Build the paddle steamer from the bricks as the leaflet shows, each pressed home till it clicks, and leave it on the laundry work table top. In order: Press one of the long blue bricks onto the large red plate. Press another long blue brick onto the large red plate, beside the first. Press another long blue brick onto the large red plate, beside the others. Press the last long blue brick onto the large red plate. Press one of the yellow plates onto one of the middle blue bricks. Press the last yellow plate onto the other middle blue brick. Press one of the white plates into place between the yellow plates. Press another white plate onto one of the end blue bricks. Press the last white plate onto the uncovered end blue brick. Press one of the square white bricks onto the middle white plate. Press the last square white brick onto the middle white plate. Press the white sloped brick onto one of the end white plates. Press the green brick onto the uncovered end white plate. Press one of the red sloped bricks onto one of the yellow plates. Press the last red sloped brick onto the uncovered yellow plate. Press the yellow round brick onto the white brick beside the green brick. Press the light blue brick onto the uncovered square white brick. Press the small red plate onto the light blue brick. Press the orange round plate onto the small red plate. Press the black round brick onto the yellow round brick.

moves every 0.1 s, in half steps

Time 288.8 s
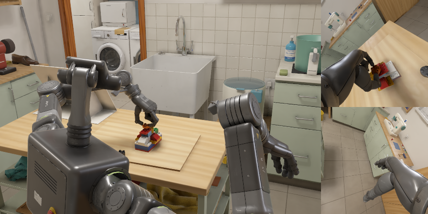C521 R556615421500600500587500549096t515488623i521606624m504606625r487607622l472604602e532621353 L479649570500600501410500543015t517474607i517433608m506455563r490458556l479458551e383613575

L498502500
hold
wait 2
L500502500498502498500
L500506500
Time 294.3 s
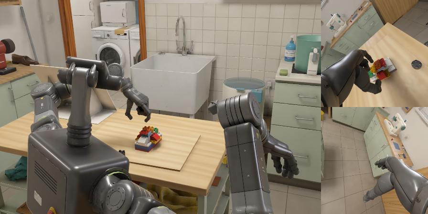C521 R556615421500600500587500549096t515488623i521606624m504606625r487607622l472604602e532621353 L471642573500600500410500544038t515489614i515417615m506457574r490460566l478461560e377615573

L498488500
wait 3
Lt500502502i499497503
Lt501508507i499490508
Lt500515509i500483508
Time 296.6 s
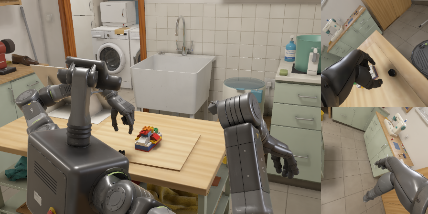C521 R556615421500600500587500549096t515488623i521606624m504606625r487607622l472604602e532621353 L457644553501600501411500546032t515487624i515422625m506457574r490460566l478461560e363620568

L483558476498504502500t500501500i500502500
L491554487t500498500
L495544494t501492499i501507499m500500499r500500499l501500499
L498534498t500498500i501500500m500500501r500501500l501500500
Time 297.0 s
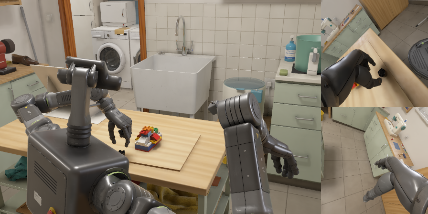C521 R556615421500600500587500549096t515488623i521606624m504606625r487607622l472604602e532621353 L454656548500600500412500548024t515482624i515427625m506457574r490460566l479461559e359623565

L498524498t500499500i500498500r500500501
L500514500r500500501
hold
hold
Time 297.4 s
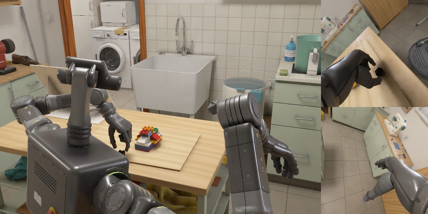C521 R556615421500600500587500549096t515488623i521606624m504606625r487607622l472604602e532621353 L454660548500600500412500548025t515481624i515426625m506457575r490460566l479461560e358624565

hold
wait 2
L500512500500502500500
L500522500
L498524500
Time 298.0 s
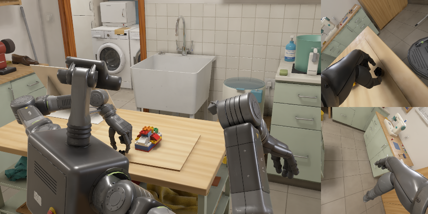C521 R556615421500600500587500549096t515488623i521606624m504606625r487607622l472604602e532621353 L454662548500600500413500549024t515481624i515425625m506457575r490460566l479461560e358625565

L498518500t500497500i500502500
L500512500t500495500i500504500
hold
Lt500496500i500504500
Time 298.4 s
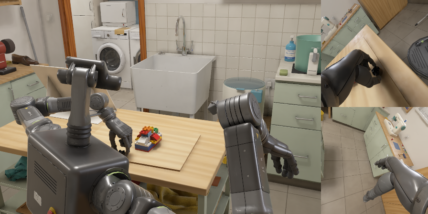C521 R556615421500600500587500549096t515488623i521606624m504606625r487607622l472604602e532621353 L454666548500600500413500549019t516477624i515429625m507457575r490460566l479461560e358625565

Lt500497500i500504500
Lt500497500i500504500
Li500502500r500500499
Lt500490498i501510498m500500497r500500498l500499498
Lt501482495i502517495r500500497l500500497
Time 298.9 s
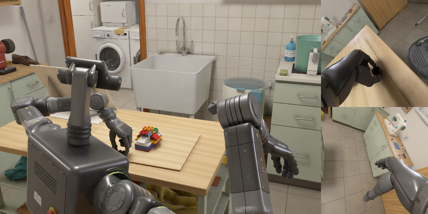C521 R556615421500600500587500549096t515488623i521606624m504606625r487607622l472604602e532621353 L454665548500600500413500549014t515474624i515432625m507457573r490460565l479461558e358625565

Lt502480494i503520494m500500497r500500497
Lt502479493i503521493m500500497r500500497l501500497
Lm500500497r500500497
Lm500500497r500500497l501499498
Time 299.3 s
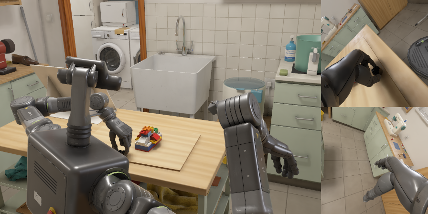C521 R556615421500600500587500549096t515488623i521606624m504606625r487607622l472604602e532621353 L454666548500600500413500549013t516473624i515432625m507457570r490460562l479461555e358625565

Lt502480494m500500497r500500497l500500498
hold
Lm500500497r500499497l500500498
hold
Lm500500497l500499499
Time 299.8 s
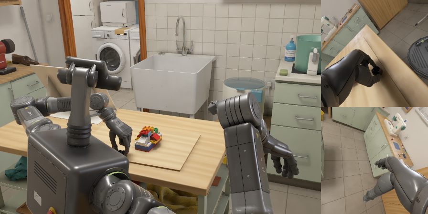C521 R556615421500600500587500549096t515488623i521606624m504606625r487607622l472604602e532621353 L454666548500600500413500549013t516473624i515432625m507456565r490459557l479460552e358625565

hold
L500498502m500499498r499499499l500499499
hold
hold
L500500500m500499500r500498499l500499500
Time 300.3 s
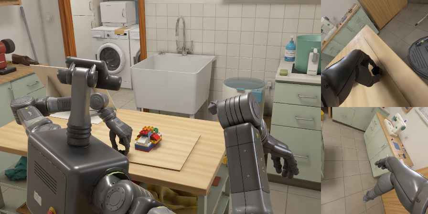C521 R556615421500600500587500549096t515488623i521606624m504606625r487607622l472604602e532621353 L454665548500600500413500549014t516473624i515432625m507455562r490458556l478459551e358625565

L500488500
L500466500
L502440502500502498500
L504418504500504498500e517478512
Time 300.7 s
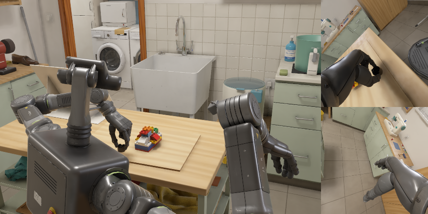C521 R556615421500600500587500549096t515488623i521606624m504606625r487607622l472604602e532621353 L454659548500600500413500549014t516473624i515432625m507455563r490457556l478458551e358624565

Re498498496 L518406518500508500500e536464520
L538404540500512500500e561454528
L563422564500516500500e584454536
L581454582500518500500e596458535
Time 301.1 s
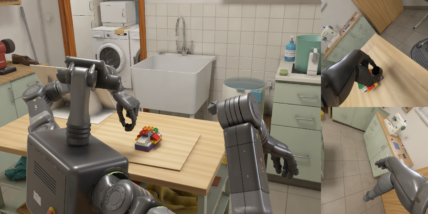C521 R556615420500600500587500549096t515488623i521606624m504606625r487607622l472604602e532621352 L462640556501600500417501556014t516473624i515432625m507455563r490457556l478458551e370615571

L585482586500518500500e600468530
L576496579500514500500e589478521
L561506564500510500500
L545516550502508498500
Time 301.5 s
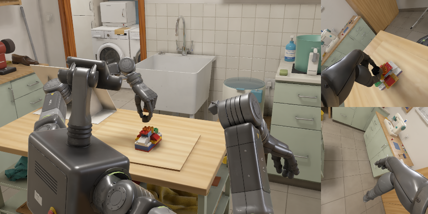C521 R556615421500600500587500549096t515488623i521606624m504606625r487607622l472604602e532621353 L479638574501600499424501565014t516473624i515432625m507455563r490457556l478458551e389610576

L529522531
L514522517502502500500
L503514506
hold
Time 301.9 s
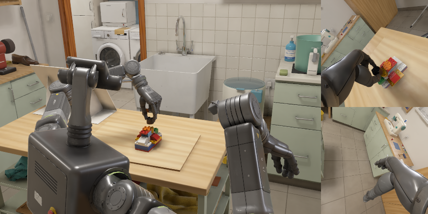C521 R556615421500600500587500549096t515488623i521606624m504606625r487607622l472604602e532621353 L483642577501600500426501567014t516473624i515432625m507455563r490457556l478458551e394611577

hold
hold
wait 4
L496498498
hold
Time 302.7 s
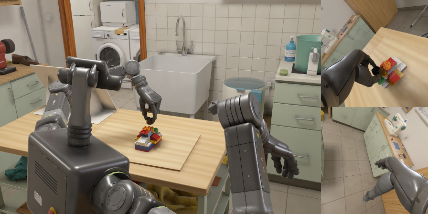C521 R556615421500600500587500549096t515488623i521606624m504606625r487607622l472604602e532621353 L482643577501600500425501567014t516473624i515432625m507455563r490457556l478458551e394612577

hold
hold
L498502498
L498508496498500500500
L496514496
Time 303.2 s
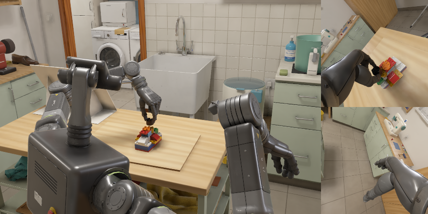C521 R556615421500600500587500549096t515488623i521606624m504606625r487607622l472604602e532621353 L482644577501600499425501567014t516473624i515432625m507455563r490457556l478458551e394612577

L496518498
L498514498
L498510498
L498504498
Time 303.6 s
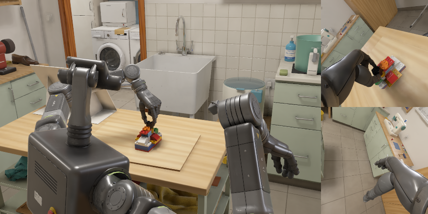C521 R556615421500600500587500549096t515488623i521606624m504606625r487607622l472604602e532621353 L482647576501600499425501567014t516473624i515432625m507455563r490457556l478458551e393614577

hold
hold
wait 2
L498502498
L498510498
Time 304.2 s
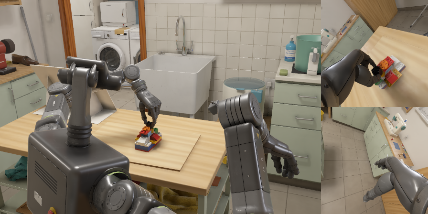C521 R556615421500600500587500549096t515488623i521606624m504606625r487607622l472604602e532621353 L482647576501600499425501567014t516473624i515432625m507455563r490457556l478458551e393614577

L498516500
L498520500
L498520500
L498518500
L498520500
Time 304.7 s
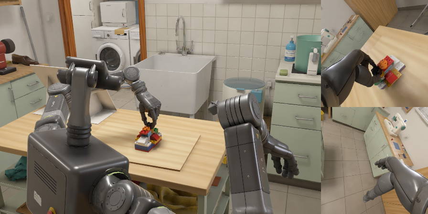C521 R556615420500600500587500549096t515488623i521606624m504606625r487607622l472604602e532621353 L482648576502600499425502567014t515473624i515433625m507455563r490457556l478458551e392615577

L498522500
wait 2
L498516500
L498510500
L498506500
